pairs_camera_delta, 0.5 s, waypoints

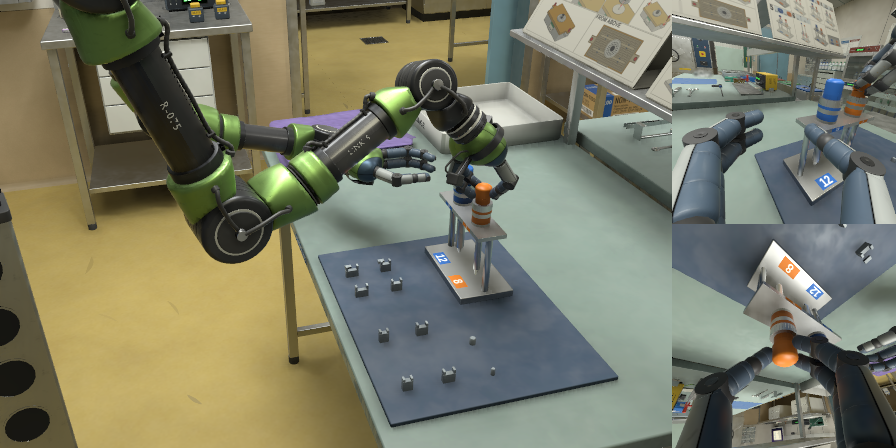R 246 -58 1151, 25 56 79, -85 -27 46, 19, tips 0 -19 144, 12 17 146, -12 17 146. L 171 -104 1331, 96 11 -25, -27 49 -83, 45, tips 0 31 145, 12 -30 146, -12 -30 146. Base. Camera 735, -2 -87 -50

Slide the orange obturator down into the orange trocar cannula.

R: position x=+0 y=+1 z=+1 rotation rx=+0.6 ry=+0.2 rz=-0.3 grip=+15 thumb thumb_x=+0 thumb_y=-8 thumb_z=+0 index index_x=+0 index_y=+9 index_z=+0 middle middle_x=+0 middle_y=+10 middle_z=+0 | L: position x=+0 y=+0 z=+0 grip=+1 thumb thumb_x=+0 thumb_y=+0 thumb_z=+0 index index_x=+0 index_y=+0 index_z=+0 middle middle_x=+0 middle_y=-1 middle_z=+0 | base forward=+0 left=+1 turn_left=+0.0
